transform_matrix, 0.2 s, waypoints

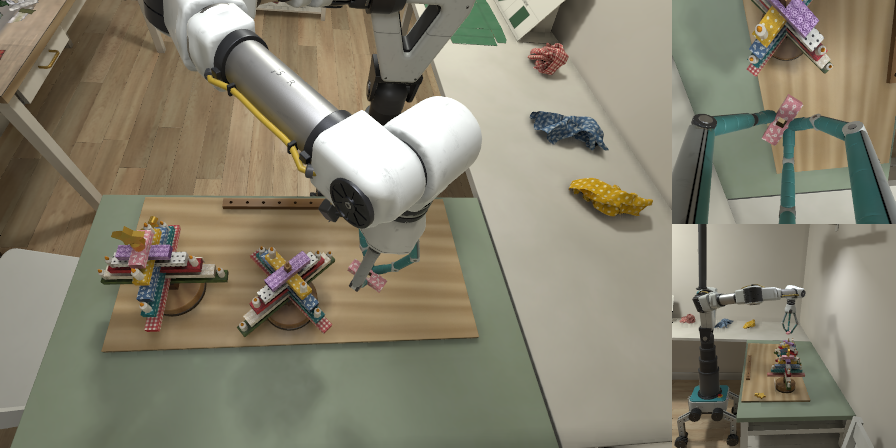R 613 -154 225, 2 -1 -100, -79 62 -2, 13, tips 0 -17 198, 3 10 195, -4 10 196. Base. Camera 823 -270 740, -51 11 -85, 6 99 9
matrix: -0.618 -0.786 0.017 0.613 -0.786 0.618 -0.009 -0.154 -0.003 -0.019 -1.000 0.225; gripper: 0.013; thumb: 0.000 -0.017 0.198; index: 0.003 0.010 0.195; middle: -0.004 0.010 0.196
base: 0.000 0.000 0.000

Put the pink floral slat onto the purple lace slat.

matrix: -0.700 -0.714 0.011 0.598 -0.714 0.700 -0.019 -0.229 0.006 -0.021 -1.000 0.247; gripper: 0.033; thumb: 0.000 0.015 0.185; index: -0.023 -0.013 0.178; middle: 0.023 -0.013 0.178
